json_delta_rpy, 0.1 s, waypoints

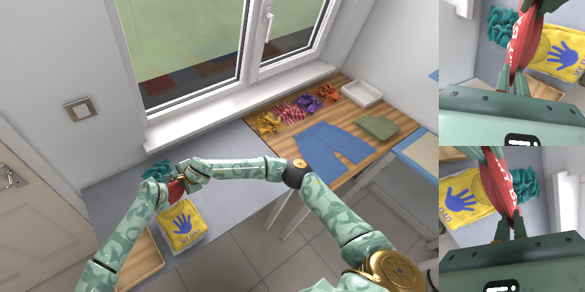R 624 -47 254, 47 14 -87, 88 -8 46, 9. L 624 53 254, 46 -12 -88, -89 -7 -46, 10. Base. Camera 198 114 1049, 48 -38 -79, -56 -82 5

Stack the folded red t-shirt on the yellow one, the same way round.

{"right": {"position": {"x": 2.8, "y": -0.8, "z": -8.4}, "rotation": {"roll": -0.3, "pitch": 0.7, "yaw": 0.9}, "grip": 0.04}, "left": {"position": {"x": 3.1, "y": -0.5, "z": -8.1}, "rotation": {"roll": 0.1, "pitch": 0.6, "yaw": 0.7}, "grip": 0.05}, "base": {"forward": -0.2, "left": 0.3, "turn_left": 0.0}}
